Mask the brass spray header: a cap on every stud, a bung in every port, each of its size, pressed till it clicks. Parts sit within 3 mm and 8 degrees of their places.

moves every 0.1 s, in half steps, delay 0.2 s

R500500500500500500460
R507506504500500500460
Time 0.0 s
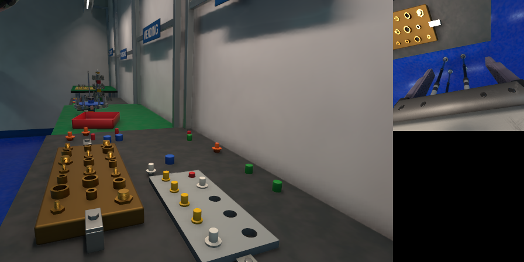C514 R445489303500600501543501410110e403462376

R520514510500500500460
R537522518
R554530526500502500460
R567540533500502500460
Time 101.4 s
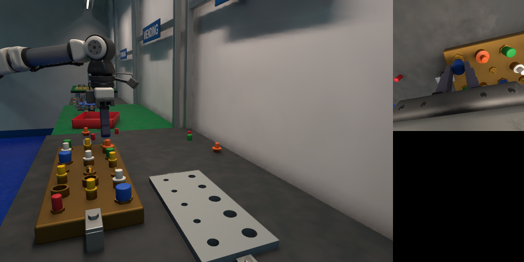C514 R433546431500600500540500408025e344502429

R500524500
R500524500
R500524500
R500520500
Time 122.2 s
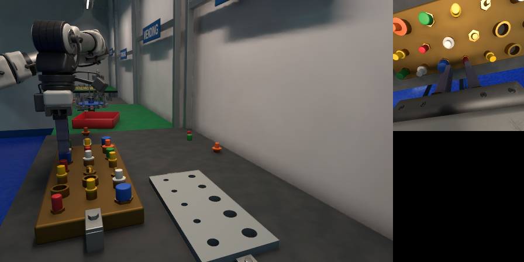C514 R426544388500600500540500408027e409484477

R506492599
R503498601
R499500602
R491502600
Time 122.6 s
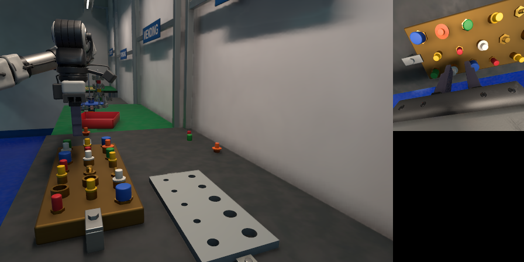C514 R425541409500600500539500408027e389489492

R483504599
R475506599e391522522
R467506597e377494511
R460506592e374494504
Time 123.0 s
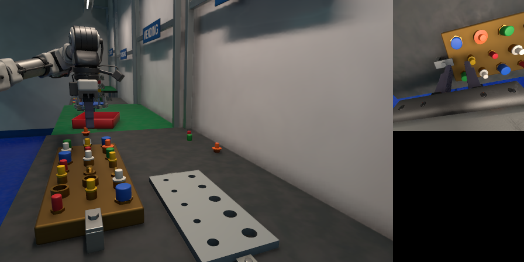C514 R423541431500600499539500408027e367497501

R453508588
R447510585e384508486
R444512582e383492475
R438512579e388508470
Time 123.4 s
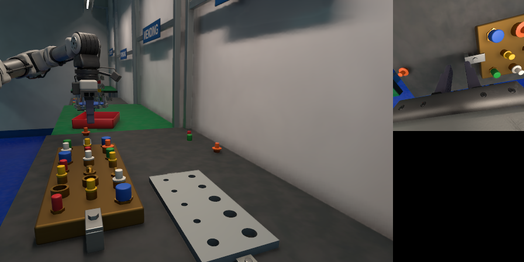C514 R416543449500600499539499408027e340499502

R439516577e398528468
R452518584502500500500
R464518591
R474520584
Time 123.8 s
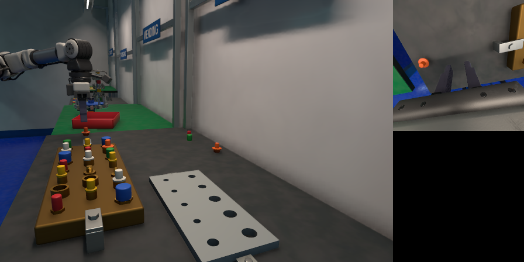C514 R401546469500600499539499408027e316502495

R479520571
R485516552
R491512535
R496506518
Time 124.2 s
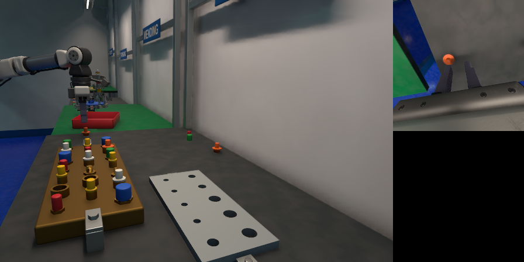C514 R395550487500600499539500408027e306507491

R499502506
hold
hold
R500524498
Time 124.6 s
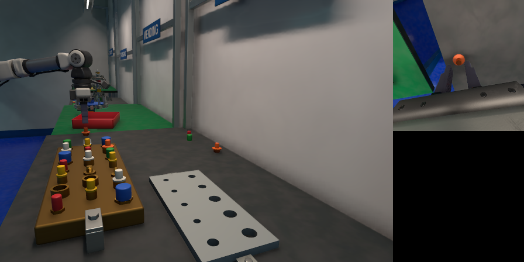C514 R393552492500600500539500408027e304509490

R500546498
R500540500
R500522500500500500473
R500510500
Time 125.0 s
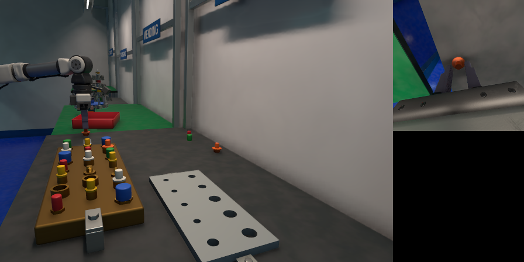C514 R393557491500600500539500408027e304511490

hold
hold
hold
hold
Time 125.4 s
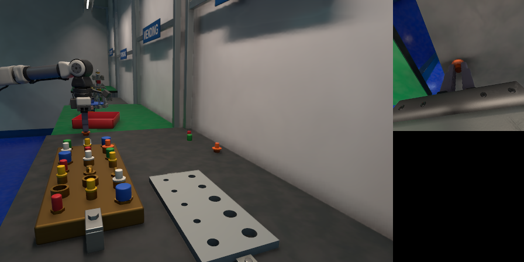C514 R393560491500600500539500408013e304513490

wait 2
R500480500
R501462494
R512458470
R525460442
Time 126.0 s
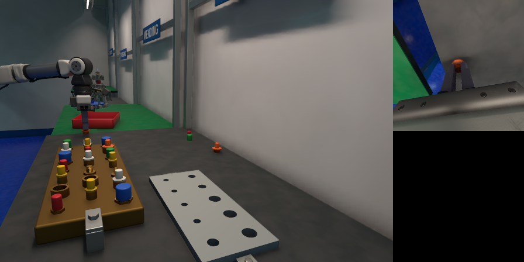C514 R393557491500600500539500408012e304512490

R535464422
R539466410
R543470405
R545474405
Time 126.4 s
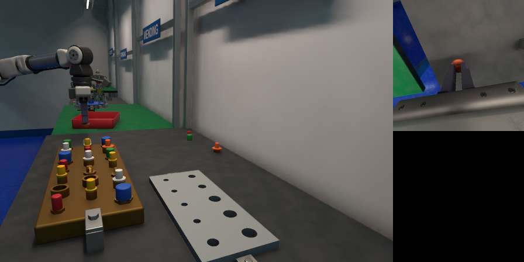C514 R399548478499600501539501408012e310506493

R554476409
R561480413
R559482412
R554484407
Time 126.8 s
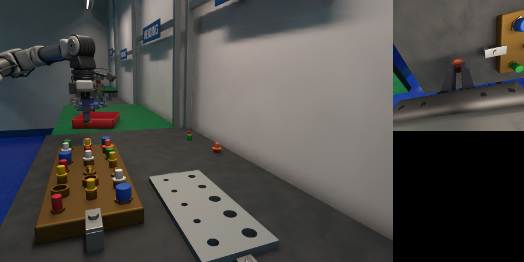C514 R410543458499600501539501408012e328497499

R545486403
R538486400e607456486
R528488396498500500500e603454477
R524490395
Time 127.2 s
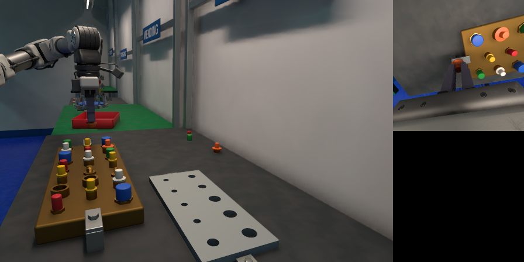C514 R421539437500600501539501408012e354488500

R526492397
R532494398e619498458
R538496400e621508450
R542498400498500500500e613502438
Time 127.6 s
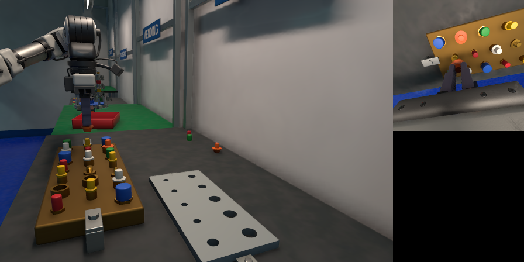C514 R427537414500600501540501408012e377478493

R543500401e610516433
R543504401e604518426
R543512403
R541516404
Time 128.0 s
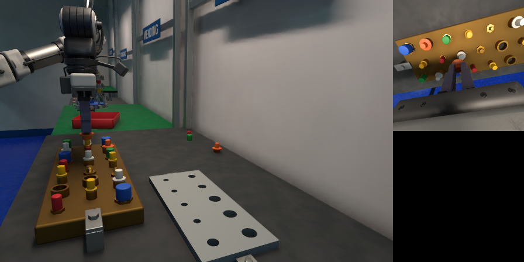C514 R436537392500600500540500408012e404481480

R537520414
R531524429
R523524452
R514522470
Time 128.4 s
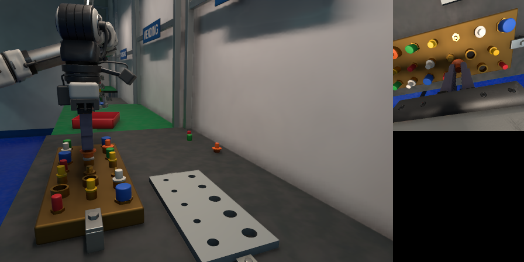C514 R445541372500600501540501408012e421481462

R507512485
hold
hold
hold
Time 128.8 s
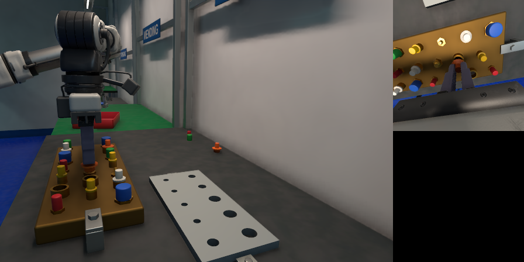C514 R447545366500600500540500408012e426483455

R500510500
R500520500
R500524500
R500522500
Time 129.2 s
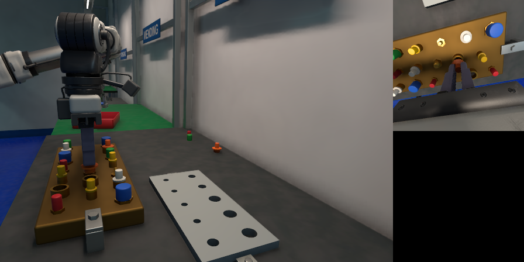C514 R447546367500600500540500408012e426483455

R500522500
R500524500
R500526500
R500530500
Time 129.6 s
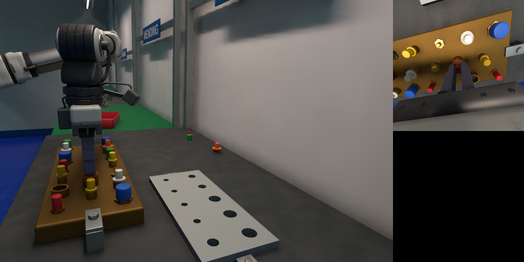C514 R447550367501600500539500408012e427485455

R500526500500500502500
hold
hold
R500512500500500502514
R500502500
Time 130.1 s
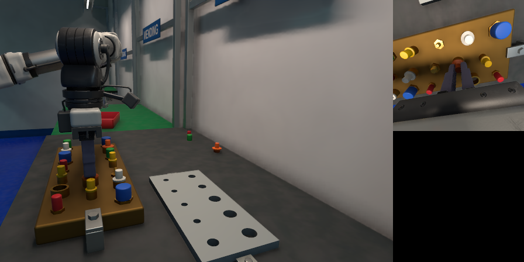C514 R447551367501600500540500408012e427486455

R500500500
hold
hold
hold
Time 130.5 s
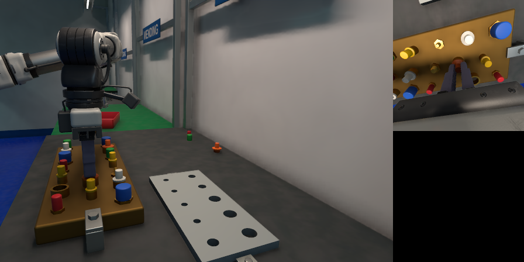C514 R447551367500600500540500408012e427486455

hold
hold
R500480500
R503462507500500500506
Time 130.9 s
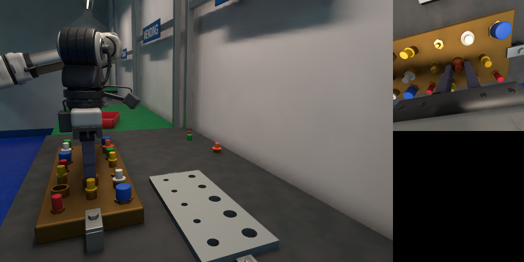C514 R447551367500600500540500408026e427486455

R512462531
R524470560
R534478583
R539486594
